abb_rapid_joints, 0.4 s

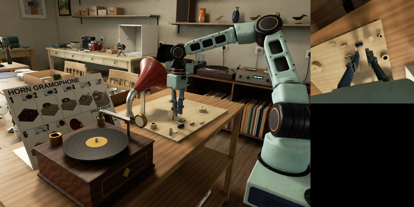R joints 63 45 71 98 -45 72 29, 502 -143 901, -1 -2 -100, 19 98 -2, 26. Torso joints 250. Base. Camera 17 746 1291, 54 -78 -33, -82 -57 2
MoveAbsJ [63.5,44.7,70.5,97.7,-45.4,71.9,29.4], vmax, fine, tool0;
g_MoveTo 25.5;
Set_torso [250.1];
Set_base [0.0,0.0,0.0];

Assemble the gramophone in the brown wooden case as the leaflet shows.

MoveAbsJ [63.5,48.0,67.3,93.8,-46.1,72.2,26.1], vmax, fine, tool0;
Set_base [-0.1,0.0,0.0];
